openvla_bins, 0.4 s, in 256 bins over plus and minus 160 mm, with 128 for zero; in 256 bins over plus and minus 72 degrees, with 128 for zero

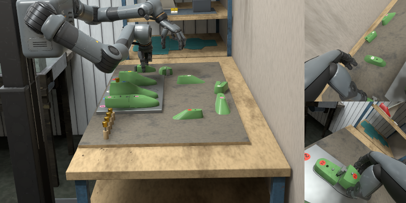R -41 -168 2197, 5 94 33, 6 -34 94, 43, tips 16 16 124, 26 77 125, 6 74 125, -13 42 57. L 100 -273 2217, 4 95 32, -91 -9 39, 74, tips 17 -1 123, 28 -92 125, 6 -92 125, -13 -40 66. Base. Camera 634, -4 -95 -32

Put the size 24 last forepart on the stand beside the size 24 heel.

129 134 130 127 128 127 77 128 128 128 128 128 128 128 128 128 128 128 128 128 128 128 128 128 128 198 128 128 128 128 128 128 128 128 128 128 128 128 128 128 128
